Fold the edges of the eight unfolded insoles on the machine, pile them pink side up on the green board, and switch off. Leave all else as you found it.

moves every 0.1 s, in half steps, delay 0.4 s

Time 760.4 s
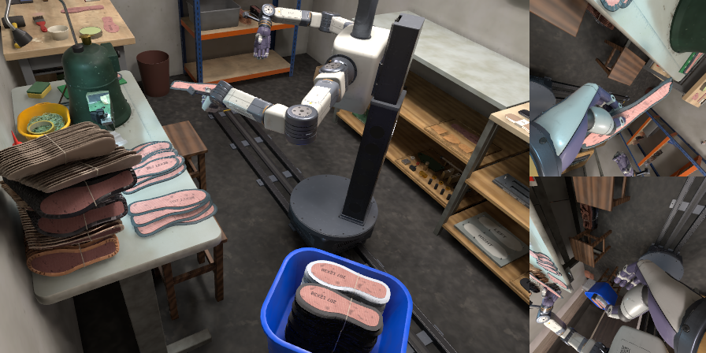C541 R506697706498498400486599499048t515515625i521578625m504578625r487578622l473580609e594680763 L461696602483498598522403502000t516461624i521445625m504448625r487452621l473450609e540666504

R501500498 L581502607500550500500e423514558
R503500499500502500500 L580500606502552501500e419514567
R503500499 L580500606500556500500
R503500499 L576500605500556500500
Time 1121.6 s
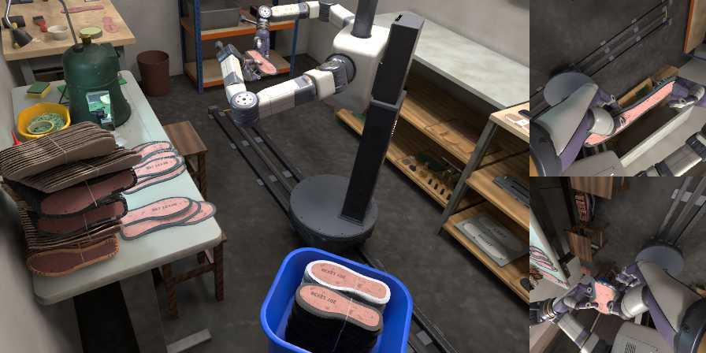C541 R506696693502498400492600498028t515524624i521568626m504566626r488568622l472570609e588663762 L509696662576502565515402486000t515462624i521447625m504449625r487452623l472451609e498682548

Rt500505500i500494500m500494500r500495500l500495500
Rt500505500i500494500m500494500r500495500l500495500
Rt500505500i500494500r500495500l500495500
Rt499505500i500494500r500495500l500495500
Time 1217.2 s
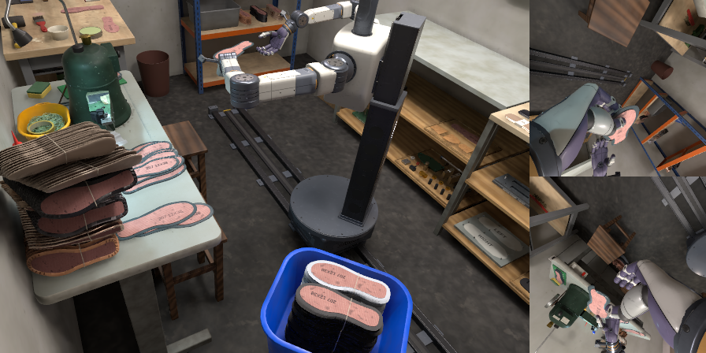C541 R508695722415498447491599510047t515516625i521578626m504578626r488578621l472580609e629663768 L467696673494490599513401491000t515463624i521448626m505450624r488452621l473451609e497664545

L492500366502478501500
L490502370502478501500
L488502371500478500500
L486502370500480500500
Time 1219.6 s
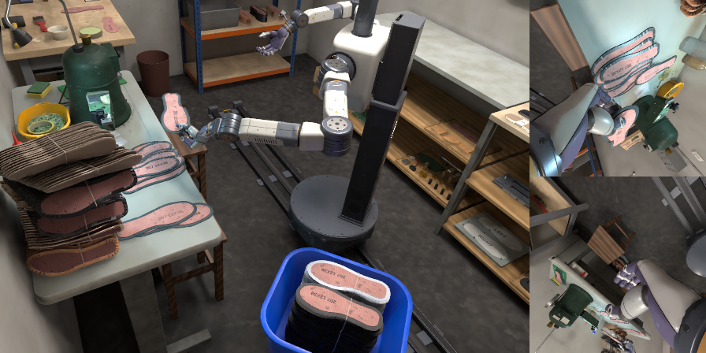C541 R508695722415498447491599510047t515516625i521578626m504578626r488578621l472580609e629663768 L441697529417489555517402506000t515463624i520447626m505450624r488452621l473451609e567670498

L453502391499466502500
L470502428500476500500
R500500500500498500500 L486500472
hold
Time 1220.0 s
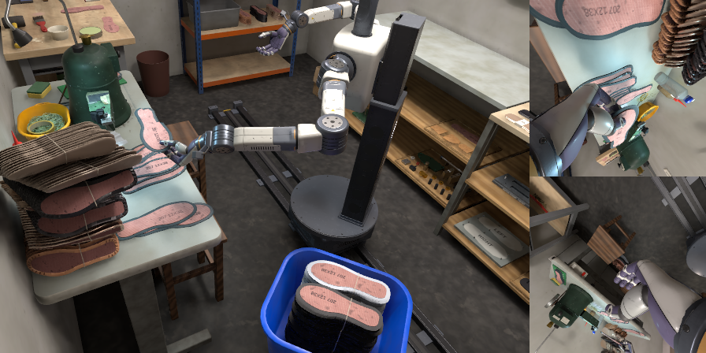C541 R508695722415498447491599510047t515516625i521578626m504578626r488578621l472580609e629663768 L433697507408489538515402509000t515463624i520447626m505450624r488452621l473451609e563670499

hold
hold
hold
hold
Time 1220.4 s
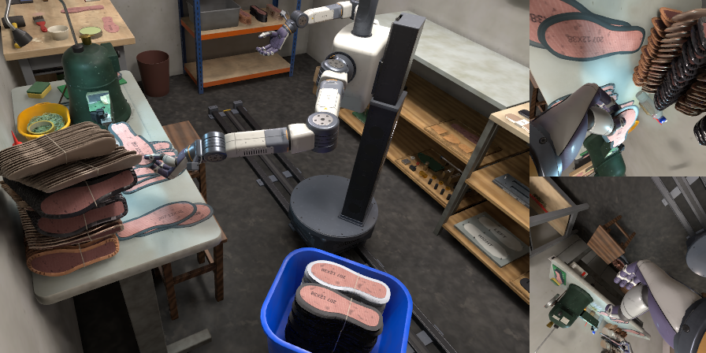C541 R508695722416498446491599510047t515516625i521578626m504578626r488578621l472580609e629663768 L427698492403489523514402511000t515463624i520447626m505450624r488452621l473451609e557668500

hold
hold
hold
hold
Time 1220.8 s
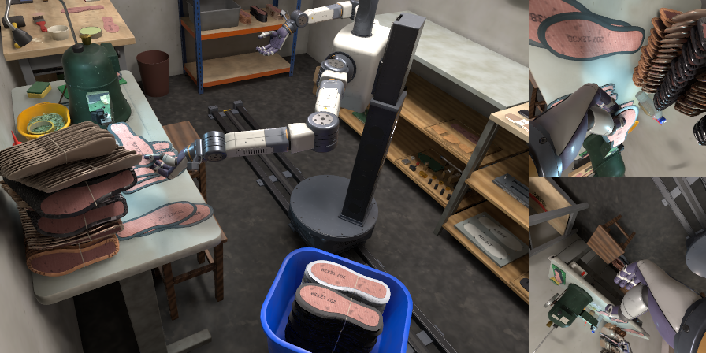C541 R508695722416498446491599510047t515516625i521578626m504578626r488578621l472580609e629663768 L427698492403489523514402511000t515463624i520447626m505450624r488452621l473451609e557668500

hold
hold
L475500504498504499500
L450502510498508499500
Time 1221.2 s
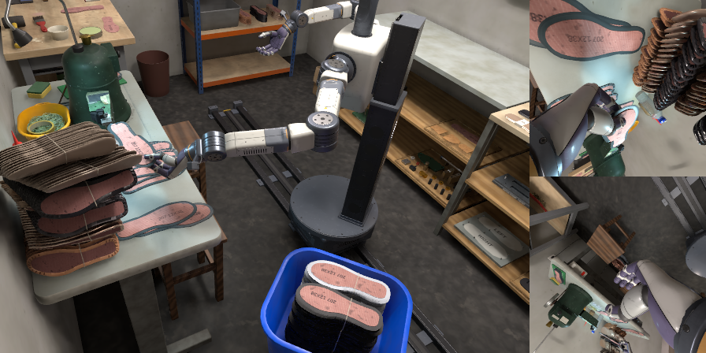C541 R508695722416498446491599510047t515516625i521578626m504578626r488578621l472580609e629663768 L427698492403489523514402512000t515463624i520447626m505450624r488452621l473451609e557668500

L433502515498510499500
L438502512498510499500
L461500508
R502500501
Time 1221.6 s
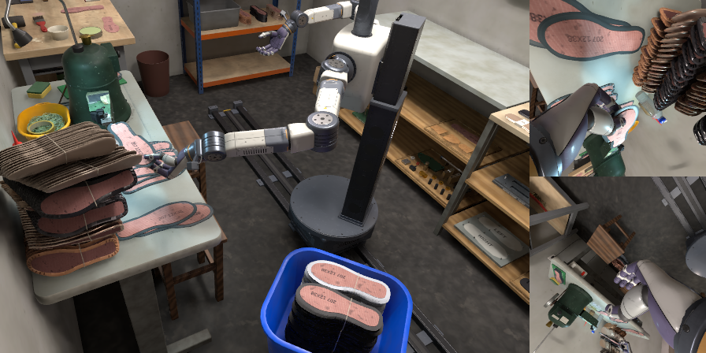C541 R508695722416498446491599510047t515516625i521578626m504578626r488578621l472580609e629663768 L426698492403489523514402512000t515463624i520447626m505450624r488452621l473451609e556668500

L500500500
hold
R500500500
hold
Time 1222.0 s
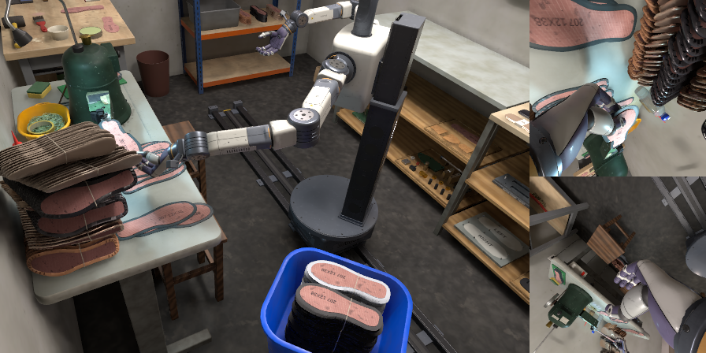C541 R508695722416498446491599510047t515516625i521578626m504578626r488578621l472580609e629663768 L414698495405490530514402512000t515463624i520447626m505450624r488452621l473451609e543668504

Lt501485495i500508497m500504497r500500501
L500500500
L497500503498500499500
L493500508r500502499
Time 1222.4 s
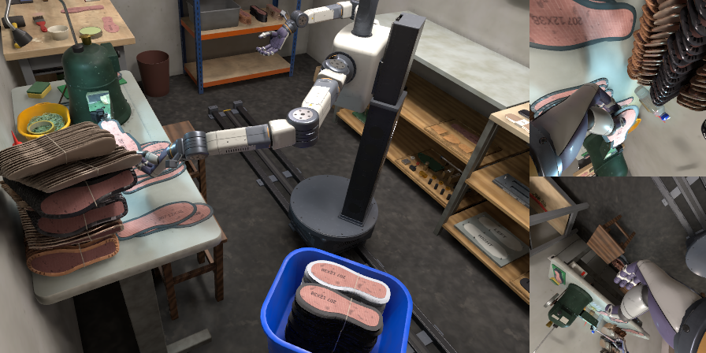C541 R508695722416498446491599510047t515516625i521578626m504578626r488578621l472580609e629663768 L414698495405490530514402512000t515463624i520447626m505450624r488452621l473451609e543668504

L492500512
L492500510
L495504509
L500500500
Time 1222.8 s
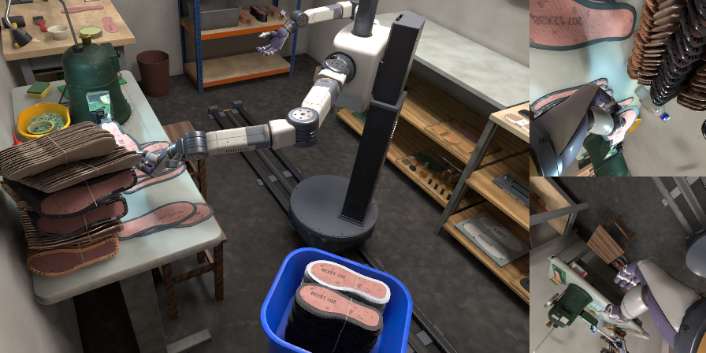C541 R508695722416498446491599510047t515516625i521578626m504578626r488578621l472580609e629663768 L414698495405490530514402513000t515463625i521448626m504449624r488451623l473451609e543668504

hold
hold
hold
hold
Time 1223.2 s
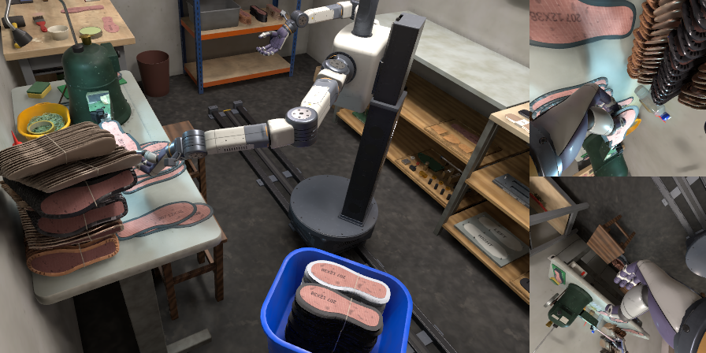C541 R508695721416498446491599510047t515516625i521578626m504578626r488578621l472580609e629663768 L413699496405490529514402513000t515463625i521448626m504450623r487452622l473451609e542668504

hold
hold
hold
Lm500503499r501502499
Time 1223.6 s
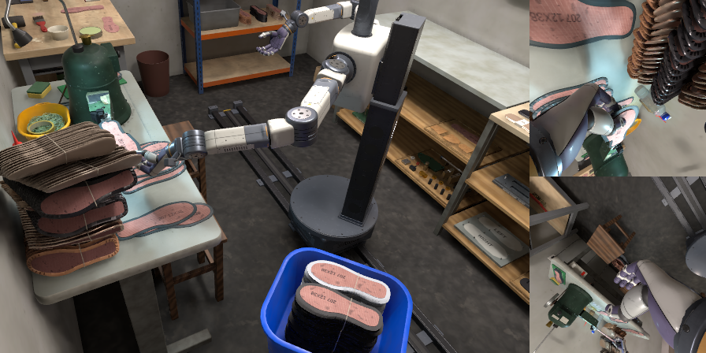C541 R508695722416498446491599510047t515516625i521578626m504578626r488578621l472580609e629663768 L413698496405490530514402513000t515463625i521448626m504450623r487452622l473451609e542668504

hold
hold
hold
hold
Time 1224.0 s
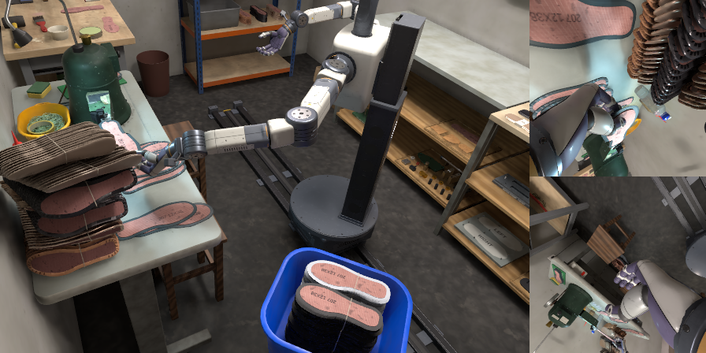C541 R508695722416498446491599510047t515516625i521578626m504578626r488578621l472580609e629663768 L413698496405490530514402513000t515463625i521448626m504450623r487452622l473451609e542668504

hold
hold
hold
hold
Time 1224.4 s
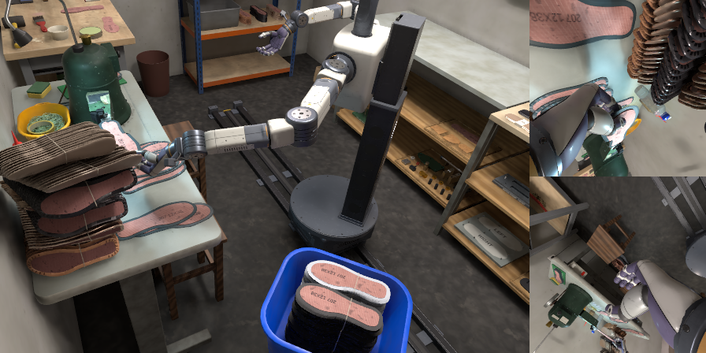C541 R508695722416498446491599510047t515516625i521578626m504578626r488578621l472580609e629663768 L413698496405490530514402513000t515463625i521448626m504450624r488452622l473451609e542668504

hold
hold
hold
hold
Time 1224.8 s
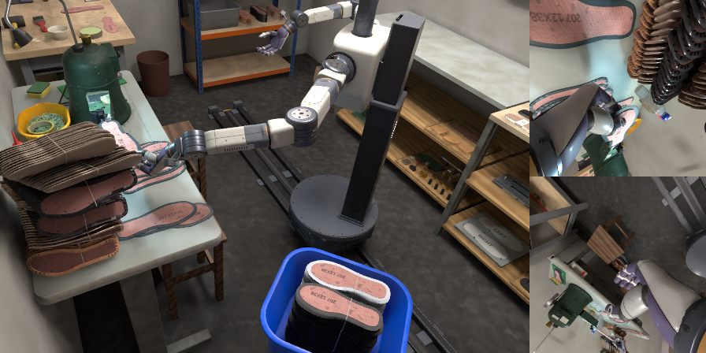C541 R508695722416498446491599510047t515516625i521578626m504578626r488578621l472580609e629663768 L413698496405490530514402513000t515463625i521448626m504450624r488452622l473451609e542668504

hold
hold
hold
hold
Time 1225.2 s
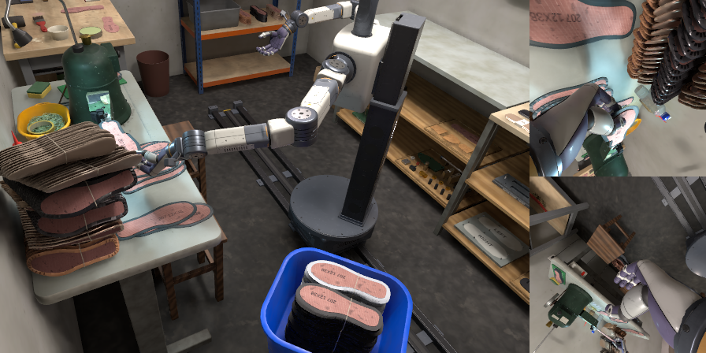C541 R508695722416498446491599510047t515516625i521578626m504578626r488578621l472580609e629663768 L413698496405490530514402513000t515463625i521448626m504450624r488452622l473451609e542668504

hold
hold
hold
hold
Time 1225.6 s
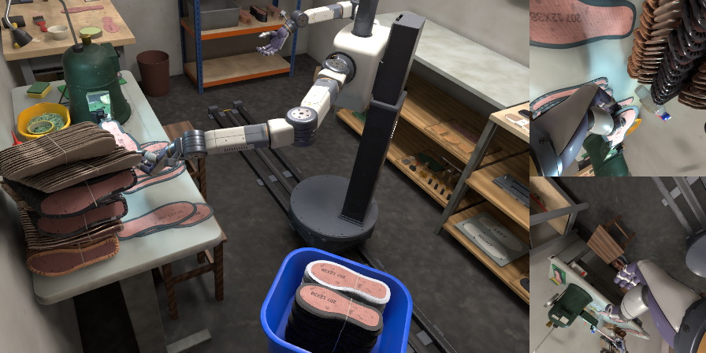C541 R508695722416498446491599510047t515516625i521578626m504578626r488578621l472580609e629663768 L413698496405490530514402513000t515463625i521448626m504450624r488452622l473451609e542668504

hold
hold
hold
hold
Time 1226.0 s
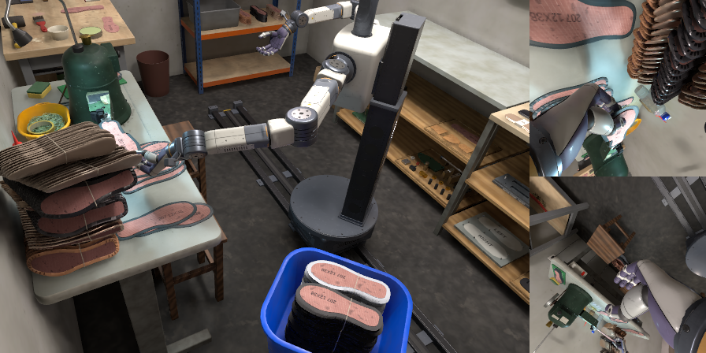C541 R508695722416498446491599510047t515516625i521578626m504578626r488578621l472580609e629663768 L413698496405490530514402513000t515463625i521448626m504450624r488452622l473451609e542668504

hold
hold
hold
hold
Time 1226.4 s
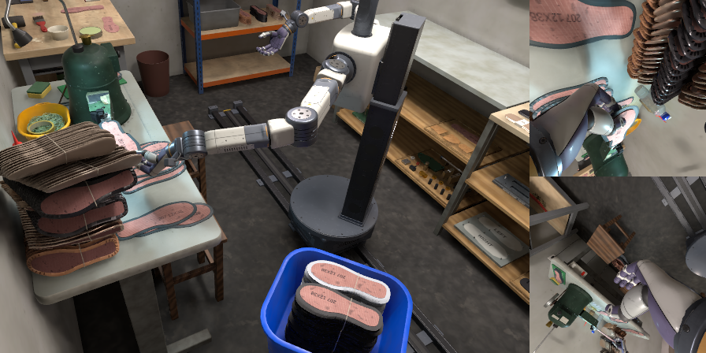C541 R508695722416498446491599510047t515516625i521578626m504578626r488578621l472580609e629663768 L413698496405490530514402513000t515463625i521448626m504450624r488452622l473451609e542668504

hold
hold
hold
hold
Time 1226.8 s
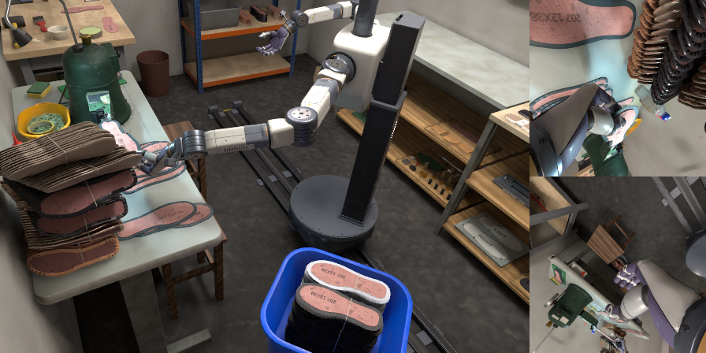C541 R508695722416498446491599510047t515516625i521578626m504578626r488578621l472580609e629663768 L413698496405490530514402513000t515463625i521448626m504450624r488452622l473451609e542668504

Lm500502500
hold
hold
hold
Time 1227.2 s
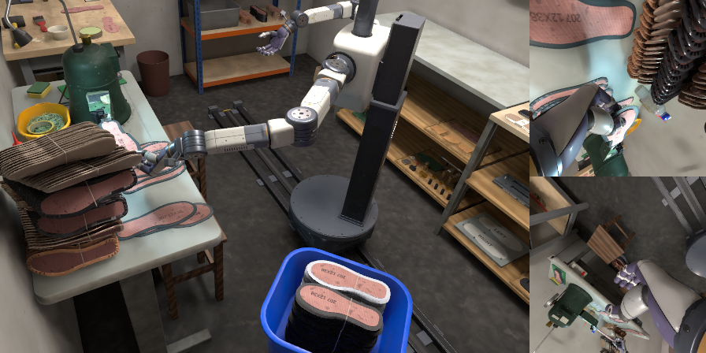C541 R508695722416498446491599510047t515516625i521578626m504578626r488578621l472580609e629663768 L413698496405490530514402513000t515463625i521448626m504450624r488452622l473451609e542668504

hold
hold
hold
hold
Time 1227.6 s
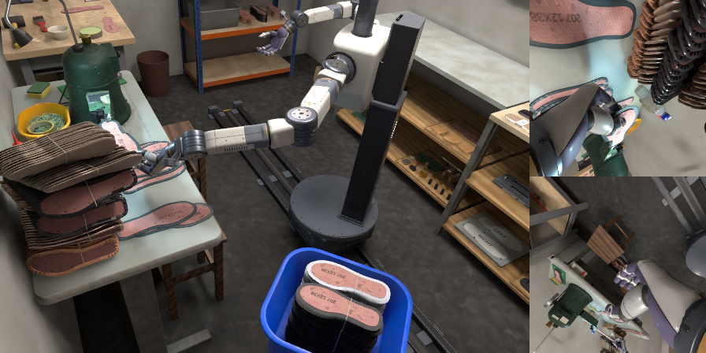C541 R508695722416498446491599510047t515516625i521578626m504578626r488578621l472580609e629663768 L413698496405490530514402513000t515463625i521448626m504449625r488452622l473451609e542668504

hold
hold
hold
hold
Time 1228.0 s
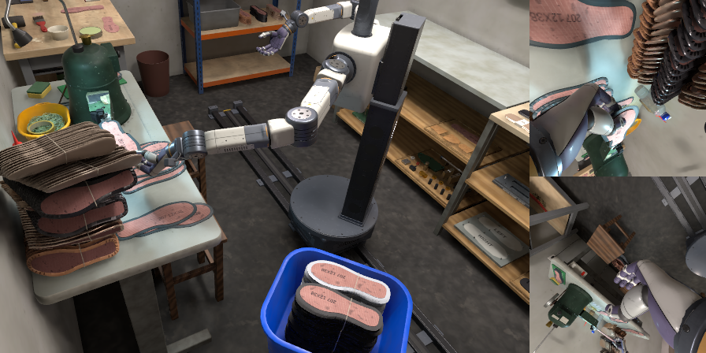C541 R508695722416498446491599510047t515516625i521578626m504578626r488578621l472580609e629663768 L413698496405490530514402513000t515463625i521448626m504449625r488452622l473451609e542668504

hold
hold
L501498496m501503498
L505496491
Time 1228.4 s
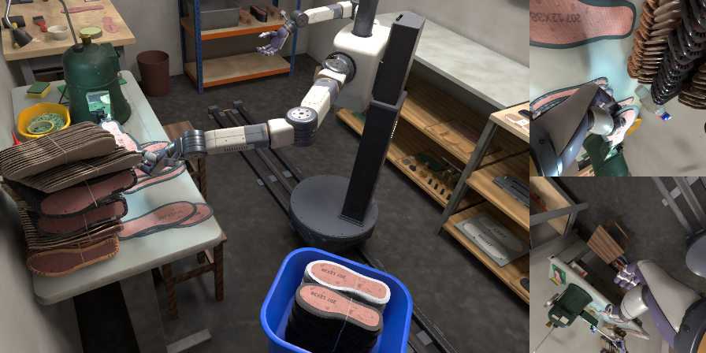C541 R508695722416498446491599510047t515516625i521578626m504578626r488578621l472580609e629663768 L413698496405490530514402513000t515463625i521448626m504449625r488452622l473451609e542668504

L505492491
L505490493
L501492498
hold
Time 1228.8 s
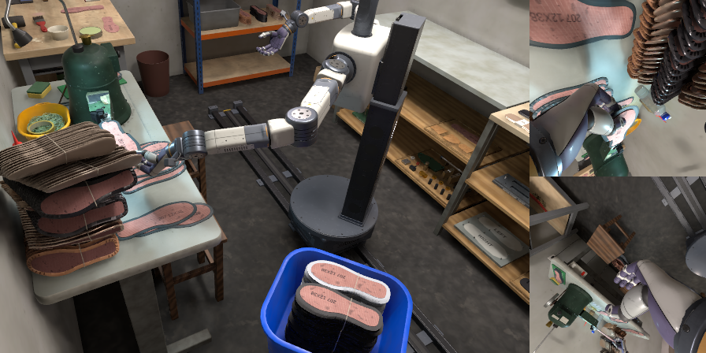C541 R508695722416498446491599510047t515516625i521578626m504578626r488578621l472580609e629663768 L413698496405490530514402513000t515463625i521448626m504450624r488452622l473451609e542668504

hold
L500500500
hold
hold
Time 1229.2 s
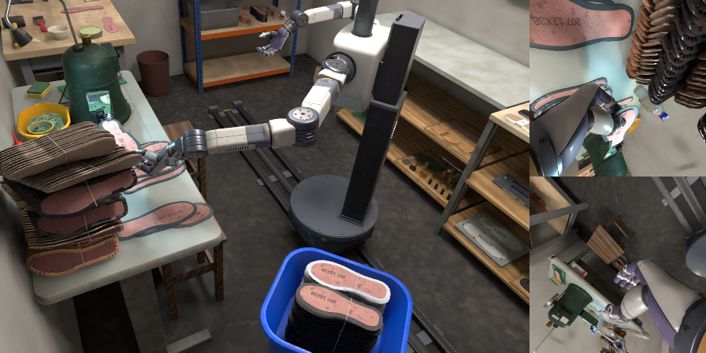C541 R508695722416498446491599510047t515516625i521578626m504578626r488578621l472580609e629663768 L414696495405490530514402513000t515463625i521448626m505449624r488452622l473451609e543668504

hold
hold
hold
hold
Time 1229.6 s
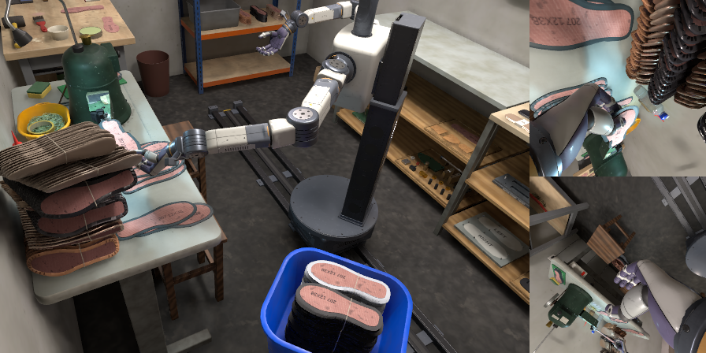C541 R508695722416498446491599510047t515516625i521578626m504578626r488578621l472580609e629663768 L414696495405490530514402513000t515463625i521448626m505449624r488452622l473451609e543668504

hold
hold
Lt502485495m500502499
hold
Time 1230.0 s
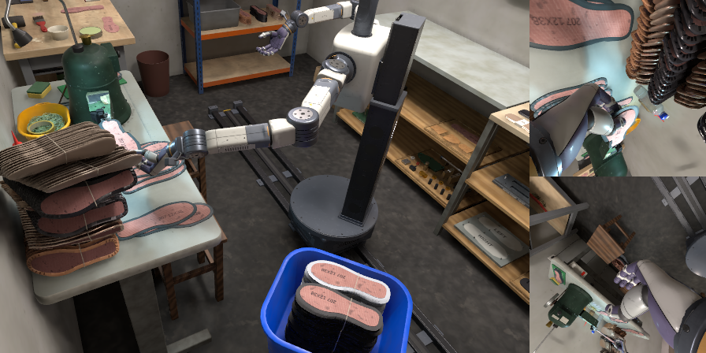C541 R508695722416498446491599510047t515516625i521578626m504578626r488578621l472580609e629663768 L414696495405490530514402513000t515463625i521448626m505449624r488452622l473451609e543668504

L498500499
L494500500
L490502503502502501500
L489502502
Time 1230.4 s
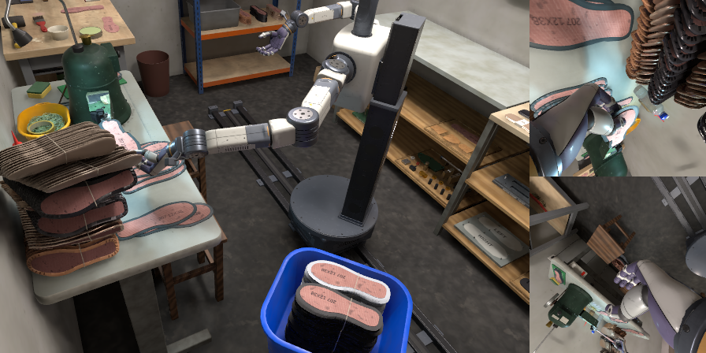C541 R508695722416498446491599510047t515516625i521578626m504578626r488578621l472580609e629663768 L414697495405490530514402513000t515463625i521448626m505449624r488452622l473451609e543668504

L487504502502502501500
L487504502502504501500
L489504502
L489502500502502501500
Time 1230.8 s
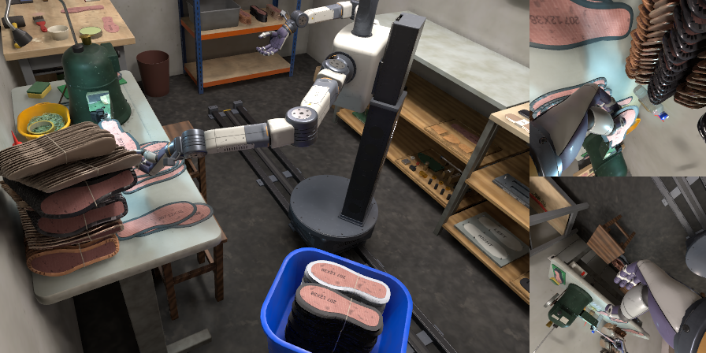C541 R508695722416498446491599510047t515516625i521578626m504578626r488578621l472580609e629663768 L413697495405490530514402513000t515463625i521448626m505449624r488452622l473451609e542668504

L489504502502502501500
L487504502502502501500
L489504502502502501500
L493508502
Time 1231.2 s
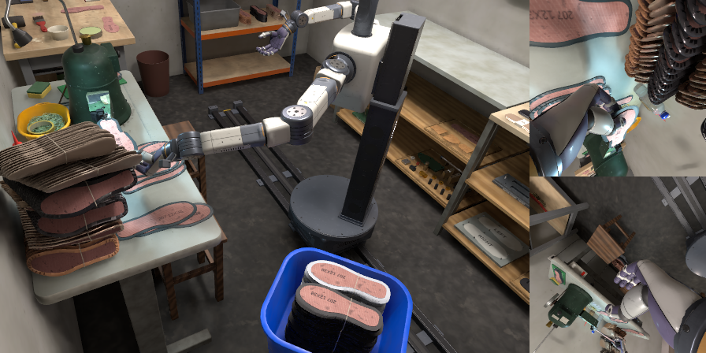C541 R508695722416498446491599510047t515516625i521578626m504578626r488578621l472580609e629663768 L410697495406490532515402511000t515463625i521448626m505449624r488452622l473451609e538667506

L497510501
L499508504
L497504508
L494502511
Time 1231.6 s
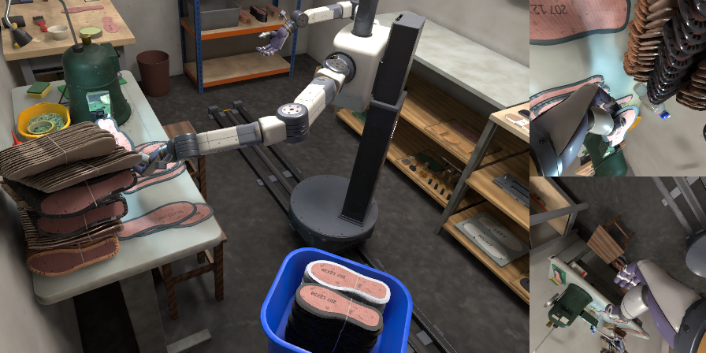C541 R508695722416498446491599510047t515516625i521578626m504578626r488578621l472580609e629663768 L408698496406489533515402510000t515463625i521447626m505449624r488452622l473451609e535667507

L494500511
L494500513
L496500511
L499500510
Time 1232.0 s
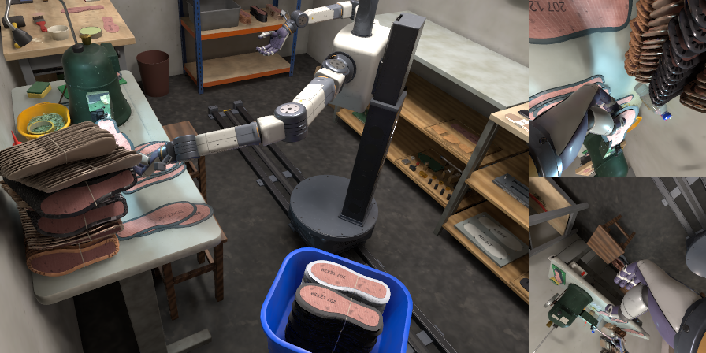C541 R508695722416498446491599510047t515516625i521578626m504578626r488578621l472580609e629663768 L407700496406489533515402510000t515463625i521447626m505449624r488452622l473451609e534667508

L500500500
hold
L499500496
hold
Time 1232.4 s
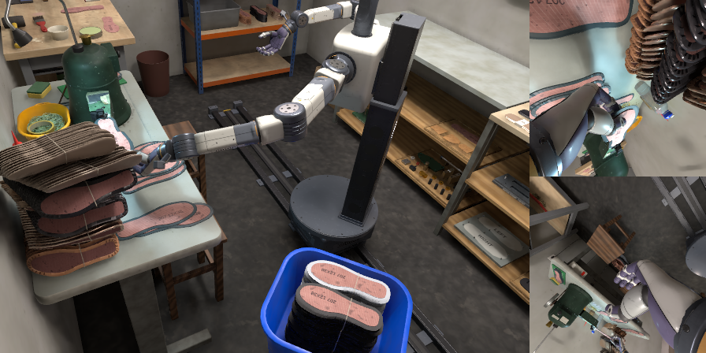C541 R508695722416498446491599510047t515516625i521578626m504578626r488578621l472580609e629663768 L406700498406489533515402510000t515463625i521447626m505449624r488452622l473451609e534666508

hold
hold
hold
hold
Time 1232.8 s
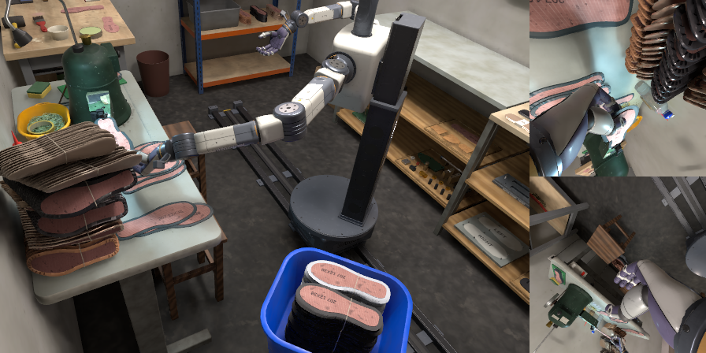C541 R508695722416498446491599510047t515516625i521578626m504578626r488578621l472580609e629663768 L406700498406489533515402510000t515463625i521447626m505449624r488452622l473451609e534666508

hold
Lr500503498
hold
hold
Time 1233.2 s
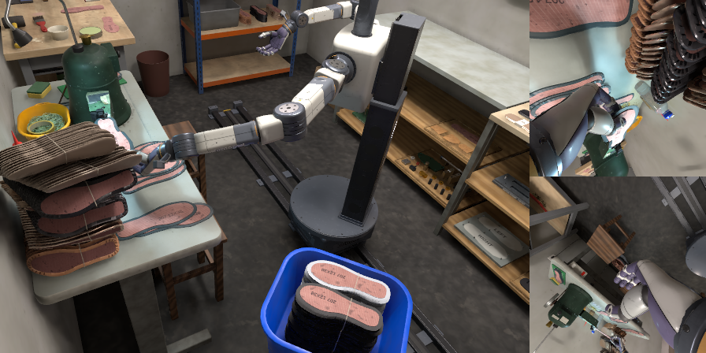C541 R508695722416498446491599510047t515516625i521578626m504578626r488578621l472580609e629663768 L406700498406489533515402510000t515463625i521447626m505449624r488452622l473451609e534666508

hold
hold
hold
hold
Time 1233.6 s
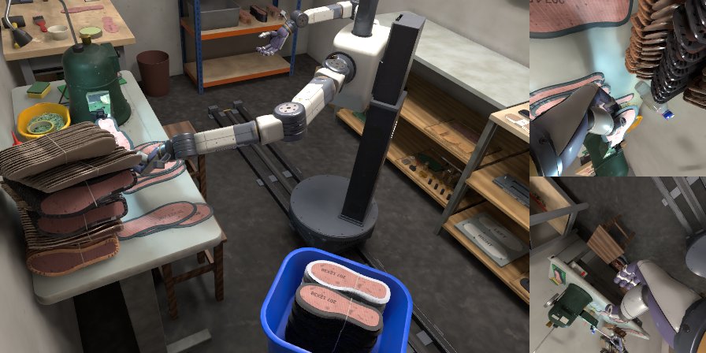C541 R508695722416498446491599510047t515516625i521578626m504578626r488578621l472580609e629663768 L406700498406489533515402510000t515463625i521447626m505449624r487453621l473451609e534666508

L496500499500504500500
L492500497497506501500
L489502494497508501500
L489502494499508502500
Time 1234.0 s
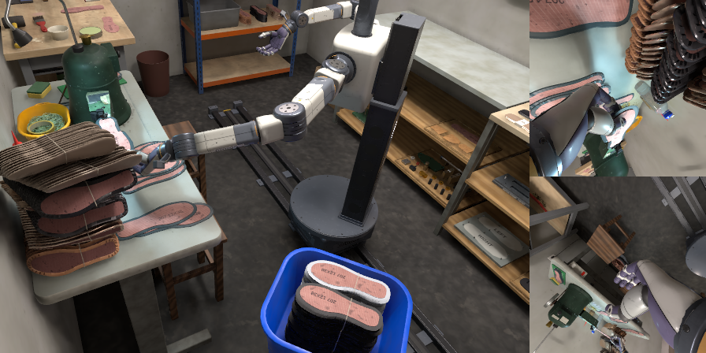C541 R508695722416498446491599510047t515516625i521578626m504578626r488578621l472580609e629663768 L406700498406489533515402510000t515463625i521447626m505449624r487453621l473451609e534666508

L487500494500508500500
L490500492500508500500
L487500494500508500500
L490500492500508500500
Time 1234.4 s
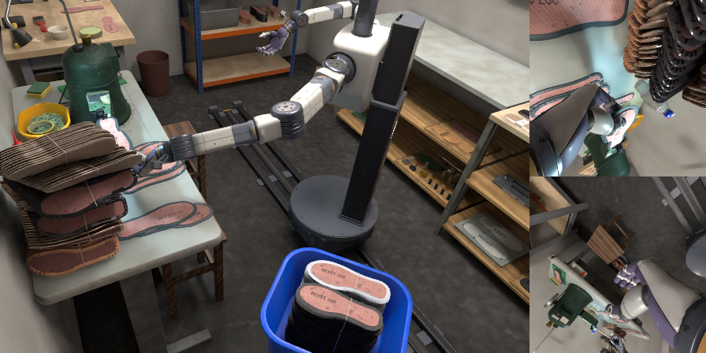C541 R508695722416498446491599510047t515516625i521578626m504578626r488578621l472580609e629663768 L405700498408489537516402510000t515463625i521447626m505449624r487453621l473451609e531666509

L489500494500508500500
L491500495500506500500
L492500497500504500500
L496500499500504500500t501485495m500501500r501501500
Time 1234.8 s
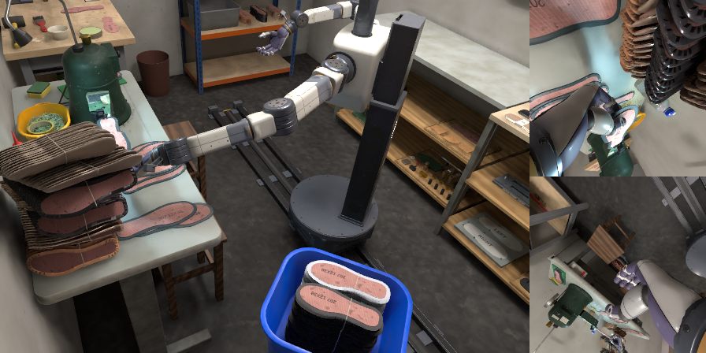C541 R508695722416498446491599510047t515516625i521578626m504578626r488578621l472580609e629663768 L403700497410488543517402509000t515463625i521447626m505449624r487453621l473451609e523666514

hold
L500500500
hold
hold
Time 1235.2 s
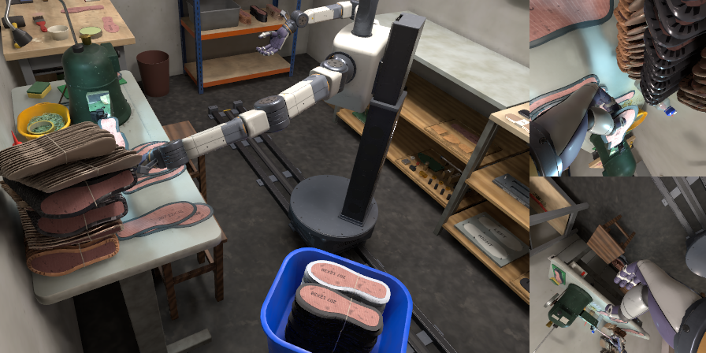C541 R508695722416498446491599510047t515516625i521578626m504578626r488578621l472580609e629663768 L401700496412489546517402508000t515463625i521447626m505449624r487453621l473451609e518667518

hold
hold
hold
hold
